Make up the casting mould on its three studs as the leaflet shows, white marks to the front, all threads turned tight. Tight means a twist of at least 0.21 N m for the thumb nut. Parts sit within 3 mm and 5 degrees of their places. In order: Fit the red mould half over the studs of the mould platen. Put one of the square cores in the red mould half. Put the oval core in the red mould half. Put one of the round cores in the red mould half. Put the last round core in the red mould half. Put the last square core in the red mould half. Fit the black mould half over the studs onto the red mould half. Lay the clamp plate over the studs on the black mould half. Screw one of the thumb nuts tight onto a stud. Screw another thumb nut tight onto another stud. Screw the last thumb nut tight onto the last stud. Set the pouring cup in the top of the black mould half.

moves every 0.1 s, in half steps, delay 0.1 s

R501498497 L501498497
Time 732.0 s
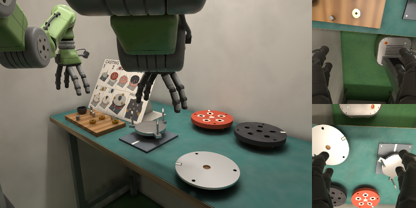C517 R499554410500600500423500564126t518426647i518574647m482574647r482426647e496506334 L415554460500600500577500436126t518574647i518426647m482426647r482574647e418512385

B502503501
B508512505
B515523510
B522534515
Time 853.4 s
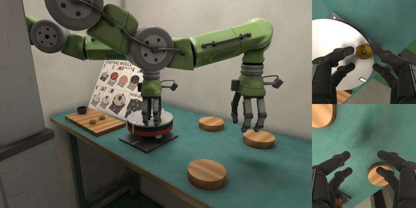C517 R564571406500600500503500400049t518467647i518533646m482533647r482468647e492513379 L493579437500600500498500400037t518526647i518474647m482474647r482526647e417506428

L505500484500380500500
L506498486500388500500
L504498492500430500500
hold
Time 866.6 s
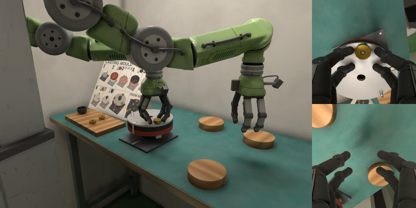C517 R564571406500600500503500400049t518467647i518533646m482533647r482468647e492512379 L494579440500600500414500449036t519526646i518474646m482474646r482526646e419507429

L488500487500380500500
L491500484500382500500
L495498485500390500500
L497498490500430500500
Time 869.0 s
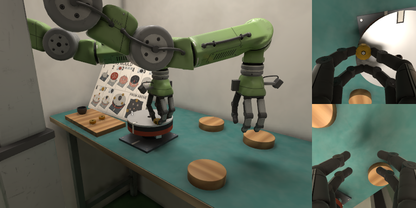C517 R564571406500600500503500400049t518467647i518533646m482533647r482468647e492512379 L500579439500600500449500586021t518518645i518480646m482495641r482505641e423511429

L500498485500594500500t501477488i500535480
L496498489500570500500
L495498491500558500500
L495498491500556500500
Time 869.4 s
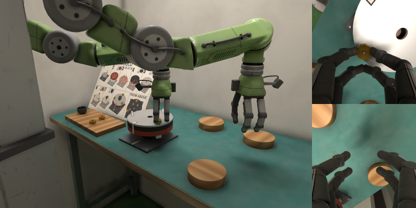C517 R564571406500600500503500400049t518467647i518533646m482533647r482468647e492512379 L501579436500600500511500599015t519515645i518484645m482497641r482503641e424513428

L493500492500556500500t500480492i500529486m500516491r500485492
L493500492500556500500t500485494i500522490m500510495r500491496
L493500492500554500500t500486495i500520492m500508496r500493497
L492500494500554500500t500486495m500507496r500494498
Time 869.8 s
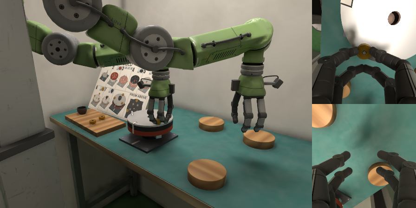C517 R564571406500600500503500400049t518467647i518533646m482533647r482468647e492512379 L501578435500600500547499588015t519515645i518484645m482496642r482503641e423515428

L492500494498556501500t499488496i500517494m500506498r500496499
L492500494500552500500t499486494i500520492m500508496r500493497
L494500495500532500500t500483493i500524490m500512494r500489495
Lt500480491i500528487m500516491r500485492
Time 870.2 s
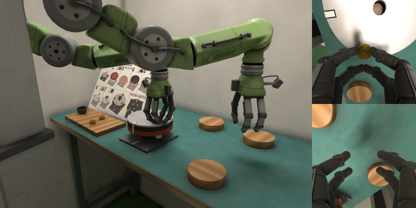C517 R564571406500600500503500400049t518467647i518533646m482533647r482468647e492512379 L499579434500600500580500561017t518516646i518484646m482495642r482505642e422516428

Lt500477489i500531484m500519489r500482489
Lt500475487i500535481m500522486r500479487
Lt500483492i500524489m500514492r500486492
Lt500494498i500509497m500505498r500495498
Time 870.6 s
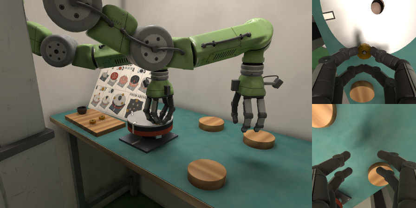C517 R564571406500600500503500400049t518467647i518533646m482533647r482468647e492512379 L499579433500600500581500559015t519516646i518485646m482497642r482504642e422516427

L496500501500496500500t500501500i500499500m500499500r500501500
L498500501500486500500t500501500i500499500m500499500r500501500
L500500500500478500500t500501500i500499500m500499500r500501500
L503500501500476500500t500502500i500498500m500498500r500502500
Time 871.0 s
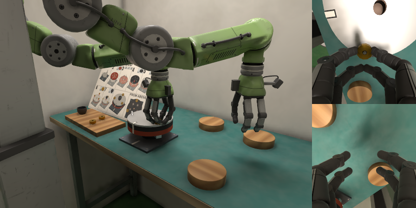C517 R564571406500600500503500400049t518467647i518533646m482533647r482468647e492512379 L500579434500600500576500565020t519518647i518483646m482494643r482506642e423516428

L503500501500476500500t500505500i500494500m500492501r500508501
L500498500499484498500t500507500i500492500m500485503r500515503
Lt500505500i500494500m500485503r500515503
Lm500489503r500511503
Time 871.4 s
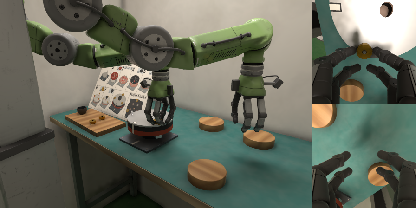C517 R564571406500600500503500400049t518467647i518533646m482533647r482468647e492512379 L500579434500600500567500575032t519525647i518476646m482484644r482516644e423515428

Lm500494501r500506501e504512501
Lm500496501r500503501
Lr500502500
Lt500497500i500502500m500502500r500498500
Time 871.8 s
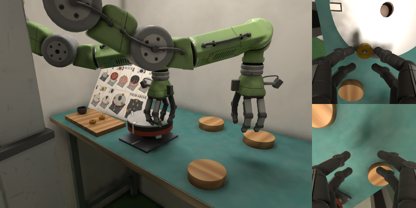C517 R564571406500600500503500400049t518467647i518533646m482533647r482468647e492512379 L500579434500600500567500574035t519526647i518475646m482475647r482524646e423516428

Lt500492500i500508500m500509500r500492500
Lt500488500i500511500m500512500r500489500
Lt500492500i500508500m500507500r500493500
Lt500492497i500511496m500510496r500490496
Lt500480491i500528487m500526487r500475488
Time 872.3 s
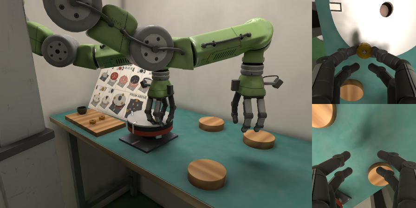C517 R564571406500600500503500400049t518467647i518533646m482533647r482468647e492512379 L500579434500600500567500574020t519518647i518482647m482485647r482516646e423516428

Lt500471484i500538478m500536478r500465479
Lm500528483r500472483
L497498499500502500500m500526484r500474484
L495498497500512500500
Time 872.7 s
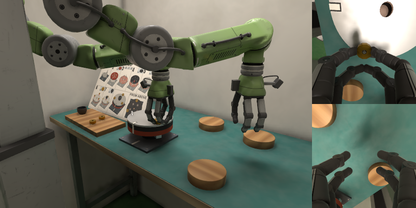C517 R564571406500600500503500400049t518467647i518533646m482533647r482468647e492512379 L500579434500600500567500574017t519516646i518484646m482496642r482505642e423516428

L494498495500522500500i500538478
L494498495500526500500
L492498496500528500500
L492498496500528500500
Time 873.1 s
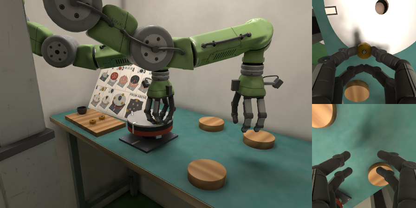C517 R564571406500600500503500400049t518467647i518533646m482533647r482468647e492512379 L500579433500600500576500565018t520517647i518483646m482496642r482505642e423517428

L492498496500528500500
L492498496500528500500
L493498498500526500500
L495498497500516500500
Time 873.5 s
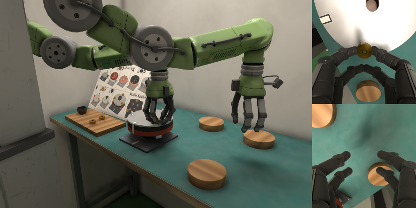C517 R564571406500600500503500400049t518467647i518533646m482533647r482468647e492512379 L499579433500600500588500547020t520518647i518482647m482496642r482505642e422517427

L496500499
Le497510499
hold
hold
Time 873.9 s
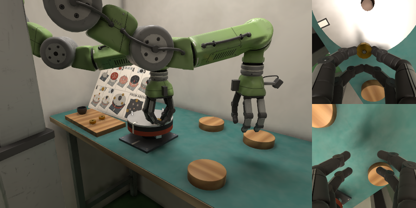C517 R564571406500600500503500400049t518467647i518533646m482533647r482468647e492512379 L499579433500600500591500541021t520518647i518482647m482496642r482505642e422518427

L495498497500512500500
L493498498500524500500
L493500498500528500500i501540477
L491498499500530500500
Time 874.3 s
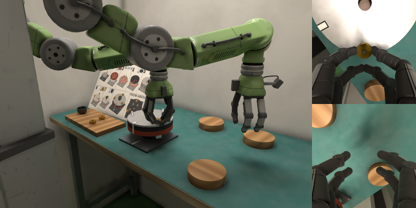C517 R564571406500600500503500400049t518467647i518533646m482533647r482468647e492512379 L499579433499600500594501533021t520518647i518482647m482496642r482505642e422518427

L491498499499530498500i501540477
L491500499499528498500i501540477
L491500499502528499500i501540477
L493500498502526499500i502540477
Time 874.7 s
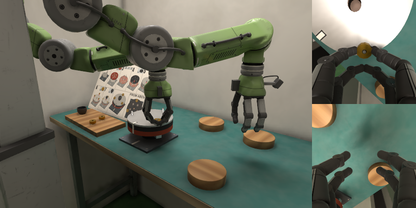C517 R564571406500600500503500400049t518467647i518533646m482533647r482468647e492512379 L498579432500600499599500513021t520518647i518482647m482496642r482505642e420519427

L494498500500518500500t498469485i502540477
L496498499i502540477
Lt498469484i502540476
Li502540476
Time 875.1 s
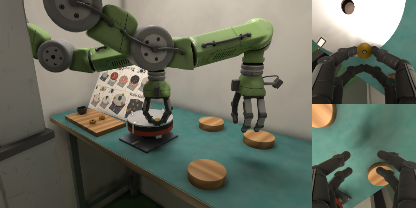C517 R564571406500600500503500400049t518467647i518533646m482533647r482468647e492512379 L497579432500600500600500500021t520519647i518482647m482496642r482505642e420520427

L497498499500502500500i502540477
L496498499500512500500i502540477
L493498498500524500500i502540476
L493498498500528500500i502540476
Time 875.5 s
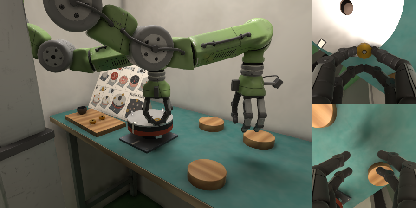C517 R564571406500600500503500400049t518467647i518533646m482533647r482468647e492512379 L497579432500600500600500495021t519519647i518482647m482496642r482505642e420520427

L494500500500528500500i502540476
L494500500500522500500i502540476
L494498500500514500500i502540476
L496498499500512500500i502540476
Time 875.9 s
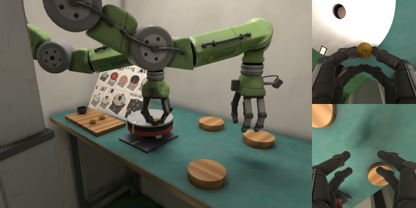C517 R564571406500600500503500400049t518467647i518533646m482533647r482468647e492512379 L496579432500600500598500478021t519519647i518482647m482496642r482505642e419521427

L496500499500510500500i502540476
L496498499500510500500i503540476
L496498499500512500500i503540476
L494500500500520500500i503540476
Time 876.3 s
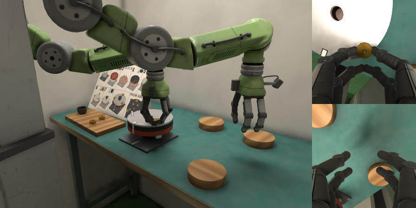C517 R564571406500600500503500400049t518467647i518533646m482533647r482468647e492512379 L496579432500600500596500471021t519519647i518482647m482496642r482505642e419521427

L494498500500524500500i503540476
L494498502500516500500i503540476
Li503540476
Li503540476
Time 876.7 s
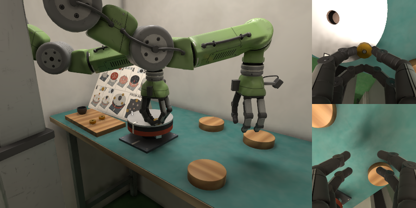C517 R564571406500600500503500400049t518467647i518533646m482533647r482468647e492512379 L495579433500600500592500460021t520519647i518482647m482496642r482505642e418521427

Li503540476
Lt499476489i502532484m500520488r500480488
Lt500491497i501512496m500507497r500493497
Lt500501500i500499500m500499500r500501500
L497500499t500501500i500499500
L497500499t499501500i500499500m500499500r500501500
Lt499501500i500498500m500498500r500501500
Lt499505500i500495500m500492501r500508501
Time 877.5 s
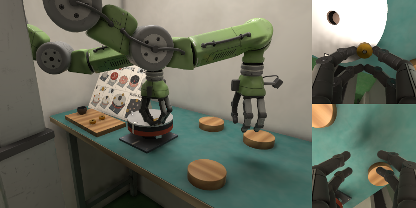C517 R564571406500600500503500400049t518467647i518533646m482533647r482468647e492512379 L495579433500600500592500460027t520522647i518479647m482493643r482508643e418521427

Lt499511499i500490500m500482503r500517503
Lt499508499i500493500m500482503r500517503
Lt500503499m500486502r500513502
Lt500499500r500507501
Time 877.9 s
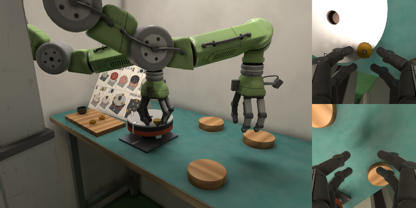C517 R564571406500600500503500400049t518467647i518533646m482533647r482468647e492512379 L495579433500600500592500460044t518531647i518471647m482477646r482523646e418521427

Lt500498500r500504501
L496494501
L493474504500496500500
L484456515500486500500r500501500
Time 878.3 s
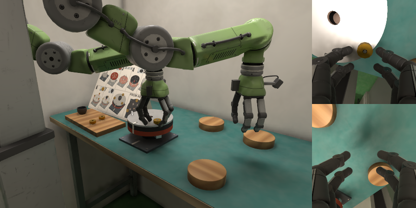C517 R564571406500600500503500400049t518467647i518533646m482533647r482468647e492512379 L495578433500600500592500460042t518529647i518471647m482472646r482528647e418521427

L454466546500456500500m500499501
L425486574500428500500
L411498591500414500500
L408502596500410500500
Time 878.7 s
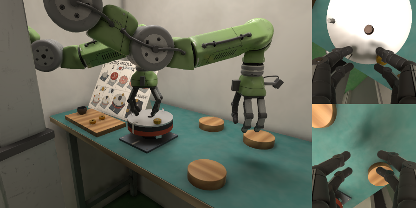C517 R564571406500600500503500400049t518467647i518533646m482533647r482468647e492512379 L484572445500600500600500497042t518529647i518471647m482471647r482529647e411520429

L406508596501408502500
Re500498500 L408516594501408502500e454506493
L410524593503408501500
L410532593503410501500
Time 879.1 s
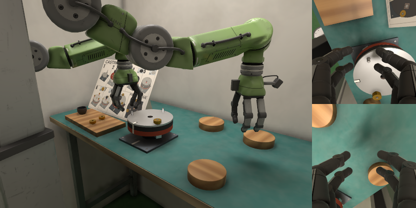C517 R564571406500600500503500400049t518467647i518533646m482533647r482468647e492512379 L464574465501600499579500561042t518529647i518471647m482471647r482529647e398520428

L411538591501412502500
L411542591501412502500
L412542588503416503500
L421542581503422503500
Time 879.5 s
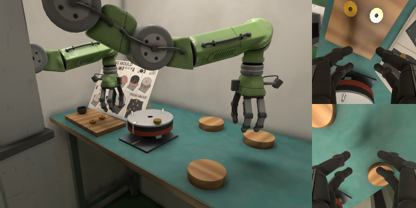C517 R564571406500600500503500400049t518467647i518533646m482533647r482468647e492512379 L446582485501600499526501597042t518529647i518471647m482471647r482529647e395521428

L442544556503444501500
L468540531503470501500
L487524510503488501500
hold
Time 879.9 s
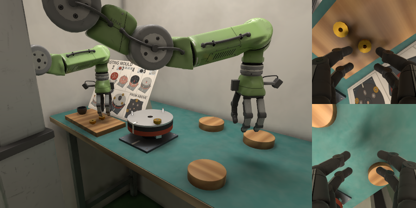C517 R564571406500600500503500400049t518467647i518533646m482533647r482468647e492512379 L436591496500600499491501600042t518529647i518471647m482471647r482529647e395523430

L499500498
hold
L498500501
hold
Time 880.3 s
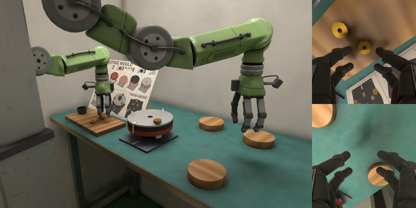C517 R564571406500600500503500400049t518467647i518533646m482533647r482468647e492512379 L436591496500600500491500600042t518529647i518471647m482471647r482529647e395523430

Re500488500 L498506501e501488502
L499516498e501490502
L499524498e501500502
L497526497e501510502
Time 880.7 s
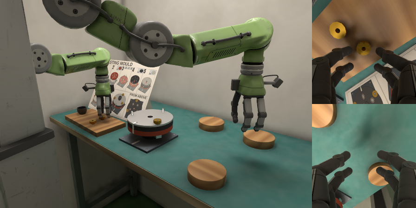C517 R564571406500600500503500400049t518467647i518533646m482533647r482468647e492510379 L436594496500600500491500600042t518529647i518471647m482471647r482529647e396522431

L497516499
hold
hold
hold
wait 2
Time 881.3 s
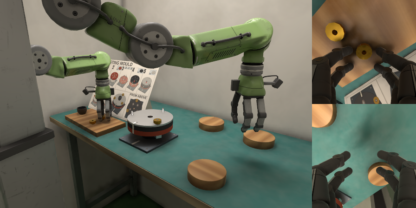C517 R564571406500600500503500400049t518467647i518533646m482533647r482468647e492511379 L436597496500600500491500600042t518529647i518471647m482471647r482529647e396523431

L500500500
hold
L499498498
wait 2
Lt500497500i500504500m500504500r500497500
Lt500492500i500509500m500509500r500492500
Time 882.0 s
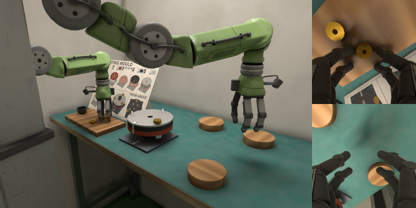C517 R564571406500600500503500400049t518467647i518533646m482533647r482468647e492511379 L436597496500600500491500600042t518529647i518471647m482471647r482529647e396523431

Lt500488500i500512500m500512500r500488500
Lt500496499i500506498m500506498r500494499
Lt500499500i500503499m500502499r500499500
Li500501499m500502500r500497500
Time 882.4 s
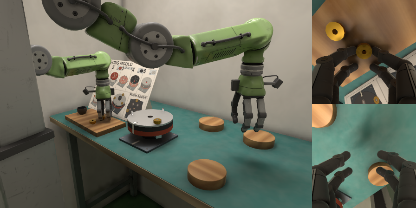C517 R564571406500600500503500400049t518467647i518533646m482533647r482468647e492511379 L436597496500600500491500600026t518521646i518479647m482481646r482519646e396523431

Lt500493498i500508498m500507498r500493498
Lt500488496i500516495m500515495r500485495
L499496498t500485494i500521492m500519492r500482492
L499470498500498500500t500486495m500513494r500487494
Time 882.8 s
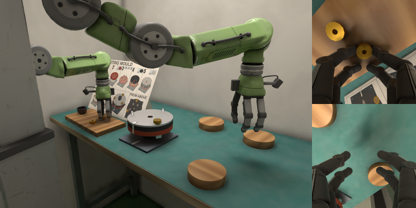C517 R564571406500600500503500400049t518467647i518533646m482533647r482468647e492511379 L436597496500600500491500600023t518520646i518481646m482491643r482510643e396523431

L505446496500490500500t500485495i500521492m500508497r500492497
L526442488500456500500r500493498
L547452477500420500500
L558464471500402500500
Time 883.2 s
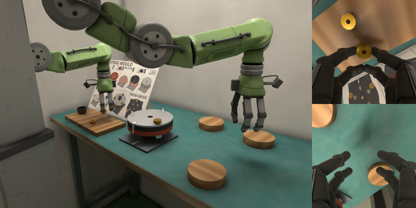C517 R564571406500600500503500400049t518467647i518533646m482533647r482468647e492511379 L440587494500600500468500595022t518519646i518481646m482495642r482507642e396520430

L562476470499394498500
L562480470499392498500t500487495i500520493m500505498r500494497
L562480470499392498500i500519493r500495498
L562480470499392498500t500488495m500504498r500496498
